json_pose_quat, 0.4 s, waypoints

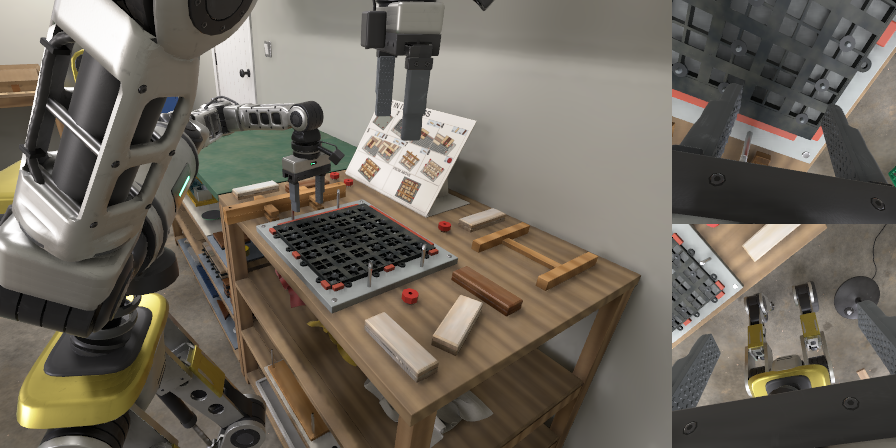R 395 -86 1258, 0 0 -100, 0 -100 0, 110. L 317 326 961, 0 0 -100, -82 -57 0, 64. Base. Camera 249 -558 1364, 14 88 -46, 99 -15 2
{"right": {"position": [0.395, -0.086, 1.258], "rotation": [0.000, -1.000, 0.001, 0.000], "gripper": 0.110}, "left": {"position": [0.317, 0.326, 0.961], "rotation": [0.002, -0.887, 0.462, 0.000], "gripper": 0.064}, "base": [0.000, 0.000, 0.000]}

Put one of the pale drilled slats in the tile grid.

{"right": {"position": [0.394, -0.086, 1.258]}, "left": {"position": [0.262, 0.430, 0.964], "rotation": [-0.001, -0.966, 0.257, -0.001]}}
